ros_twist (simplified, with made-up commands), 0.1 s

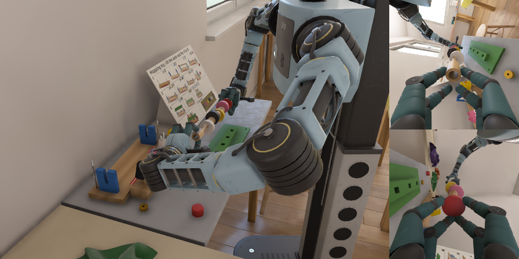R 256 -241 141, 29 94 16, -10 -14 98, 28, tips 19 -23 130, 19 21 130, -19 5 130, -19 -3 131. L 368 99 190, -27 -95 -13, -15 18 -97, 19, tips 18 17 131, 19 -19 131, -19 -11 128, -19 10 128. Base. Camera 312 884 631, 5 -88 -47, -100 -4 -3

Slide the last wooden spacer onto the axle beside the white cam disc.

right_twist: {linear: {x: 0.000, y: 0.000, z: 0.000}, angular: {x: 0.00, y: 0.00, z: 0.00}}
right_gripper: {position: 0.013}
right_thumb: {thumb_x: 0.000, thumb_y: 0.000, thumb_z: 0.000}
right_index: {index_x: 0.000, index_y: 0.000, index_z: 0.000}
right_middle: {middle_x: 0.000, middle_y: 0.000, middle_z: 0.000}
right_ring: {ring_x: 0.000, ring_y: 0.000, ring_z: 0.000}
left_twist: {linear: {x: -0.023, y: -0.084, z: -0.015}, angular: {x: 0.00, y: 0.00, z: 0.00}}
left_gripper: {position: 0.004}
left_thumb: {thumb_x: 0.000, thumb_y: 0.000, thumb_z: 0.000}
left_index: {index_x: 0.000, index_y: 0.000, index_z: 0.000}
left_middle: {middle_x: 0.000, middle_y: 0.000, middle_z: 0.000}
left_ring: {ring_x: 0.000, ring_y: 0.000, ring_z: 0.000}
cmd_vel: {linear: {x: 0.000, y: 0.000}, angular: {z: 0.00}}
